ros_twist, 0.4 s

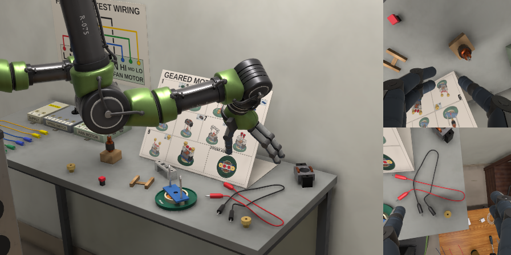R 494 -311 183, 33 -7 -94, 19 -97 14, 126, tips 0 -75 146, 12 74 147, -12 74 147. L 422 189 136, 21 -3 -98, 45 89 7, 34, tips 0 26 146, 12 -25 147, -12 -25 146. Base. Camera -538 -1267 855, 60 69 -39, 74 -67 -4

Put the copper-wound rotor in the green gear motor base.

right_twist: {linear: {x: 0.001, y: 0.000, z: 0.000}, angular: {x: 0.00, y: 0.00, z: 0.00}}
right_gripper: {position: 0.126}
right_thumb: {thumb_x: 0.000, thumb_y: 0.000, thumb_z: 0.000}
right_index: {index_x: 0.000, index_y: 0.000, index_z: 0.000}
right_middle: {middle_x: 0.000, middle_y: 0.000, middle_z: 0.000}
left_twist: {linear: {x: 0.006, y: 0.068, z: -0.021}, angular: {x: -0.03, y: 0.33, z: 0.41}}
left_gripper: {position: 0.034}
left_thumb: {thumb_x: 0.000, thumb_y: 0.000, thumb_z: 0.000}
left_index: {index_x: 0.000, index_y: 0.000, index_z: 0.000}
left_middle: {middle_x: 0.000, middle_y: 0.000, middle_z: 0.000}
cmd_vel: {linear: {x: 0.000, y: 0.000}, angular: {z: 0.000}}
